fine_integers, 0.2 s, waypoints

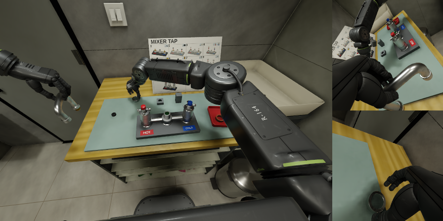R 617 117 51, -1 0 -100, 73 68 -1, 53, tips 13 7 105, 20 72 105, 6 72 105, -8 34 56, -18 33 50. L 446 316 200, 0 0 -100, -28 96 0, 12, tips 14 -26 104, 20 -50 106, 5 -50 105, -8 -36 47, -18 -35 43. Base. Head -6 48. Camera 133 -5 445, 66 -7 -74, -10 -99 0
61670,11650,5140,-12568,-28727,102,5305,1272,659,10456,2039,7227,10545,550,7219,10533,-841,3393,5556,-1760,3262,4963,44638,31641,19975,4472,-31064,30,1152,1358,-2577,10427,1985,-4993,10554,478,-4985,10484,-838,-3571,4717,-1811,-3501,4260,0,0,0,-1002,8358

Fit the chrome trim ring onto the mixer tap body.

61795,11713,4985,-12586,-28782,-8,5278,1278,634,10465,2036,7243,10545,547,7234,10536,-846,3411,5509,-1734,3252,4957,44623,31604,20024,4469,-31061,35,29,1656,-5254,9324,1698,-3419,9854,442,-4036,10047,-888,-3527,4677,-1779,-3500,4253,-2,-4,0,-1011,8354
